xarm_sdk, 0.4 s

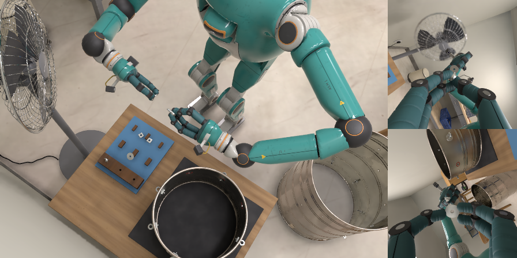R 486 84 268, -16 95 -26, -36 -30 -88, 17, tips 0 -19 130, 12 16 131, -12 15 131. L 471 161 259, 27 -96 7, -38 -4 93, 0, tips 0 6 144, 12 -7 146, -12 -1 145. Base. Camera 753 484 1253, -27 -24 -93, -73 68 4
right.set_servo_cartesian([485.7, 83.5, 267.8, -106.2, 23.2, 2.8])
right.set_gripper_position(117)
right.move_thumb(0.0, -19.0, 130.0)
right.move_index(11.5, 15.6, 130.8)
right.move_middle(-11.5, 15.3, 130.7)
left.set_servo_cartesian([471.2, 160.7, 259.3, 85.9, -21.9, 17.1])
left.set_gripper_position(0)
left.move_thumb(0.0, 6.0, 143.9)
left.move_index(11.5, -6.7, 146.4)
left.move_middle(-11.5, -0.6, 144.9)
base.move(0.0, 0.0, 0.0)

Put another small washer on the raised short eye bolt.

right.set_servo_cartesian([480.0, 87.0, 279.5, -101.7, 24.0, 4.6])
right.set_gripper_position(18)
right.move_thumb(0.0, -15.4, 128.4)
right.move_index(11.5, 12.7, 129.6)
right.move_middle(-11.5, 12.4, 129.6)
left.set_servo_cartesian([471.4, 160.6, 259.1, 85.9, -21.9, 17.2])
left.move_thumb(0.0, -3.5, 139.3)
left.move_index(11.5, 1.7, 142.0)
left.move_middle(-11.5, 5.7, 142.1)
